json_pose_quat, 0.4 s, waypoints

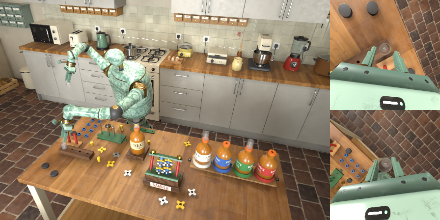R 473 -267 308, 39 -1 -92, 1 -100 1, 37. L 702 196 120, 38 -4 -92, -10 -99 0, 48. Base. Camera 920 1512 1106, -54 -64 -54, -77 63 2
{"right": {"position": [0.473, -0.267, 0.308], "rotation": [0.004, 0.979, 0.004, 0.201], "gripper": 0.037}, "left": {"position": [0.702, 0.196, 0.120], "rotation": [0.010, 0.979, -0.051, 0.195], "gripper": 0.048}, "base": [0.000, 0.000, 0.000]}

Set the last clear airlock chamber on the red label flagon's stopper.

{"right": {"gripper": 0.027}, "left": {"position": [0.715, 0.195, 0.089], "rotation": [0.011, 0.980, -0.050, 0.193]}}
